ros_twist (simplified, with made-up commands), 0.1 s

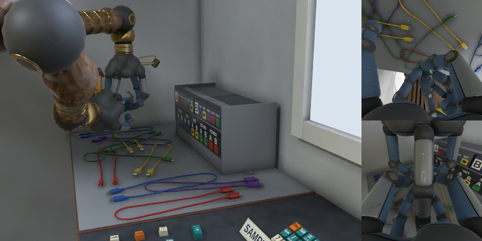R 610 116 968, 54 83 -17, 53 -49 -70, 30, tips 0 -24 179, 26 0 179, 0 26 179, -26 0 179. L 632 147 963, 0 0 -100, 84 -55 -1, 4, tips 0 11 162, 116 0 177, 0 -12 162, -115 0 177. Base. Camera 460 -1056 1209, 27 93 -23, 96 -29 -3

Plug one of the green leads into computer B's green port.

right_twist: {linear: {x: 0.000, y: 0.000, z: 0.000}, angular: {x: 0.00, y: 0.00, z: 0.00}}
right_gripper: {position: 0.020}
right_thumb: {thumb_x: 0.000, thumb_y: 0.017, thumb_z: 0.000}
right_index: {index_x: -0.014, index_y: 0.000, index_z: 0.000}
right_middle: {middle_x: 0.000, middle_y: -0.024, middle_z: 0.001}
right_ring: {ring_x: 0.015, ring_y: 0.000, ring_z: 0.000}
left_twist: {linear: {x: -0.007, y: 0.004, z: 0.012}, angular: {x: 0.00, y: 0.00, z: 0.00}}
left_gripper: {position: 0.000}
left_thumb: {thumb_x: 0.000, thumb_y: 0.000, thumb_z: 0.000}
left_index: {index_x: 0.000, index_y: 0.000, index_z: 0.000}
left_middle: {middle_x: 0.000, middle_y: 0.000, middle_z: 0.000}
left_ring: {ring_x: 0.000, ring_y: 0.000, ring_z: 0.000}
cmd_vel: {linear: {x: 0.000, y: 0.000}, angular: {z: 0.00}}
